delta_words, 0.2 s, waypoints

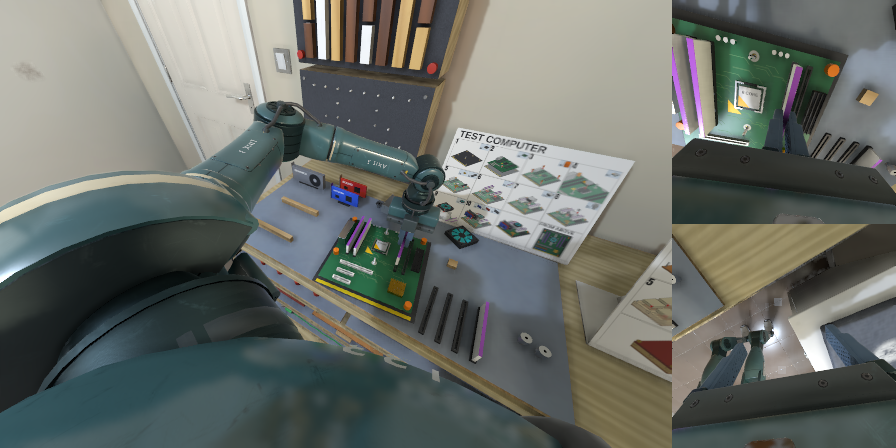R 503 329 -125, 0 100 0, 69 0 -72, 110. L 184 456 400, -1 100 -1, 90 0 -43, 6. Base. Head 46 44. Camera 545, 0 70 71, 100 0 0

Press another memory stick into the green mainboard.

R right 0 L right 0 tipaway 0 close 6 B500500500 E499500
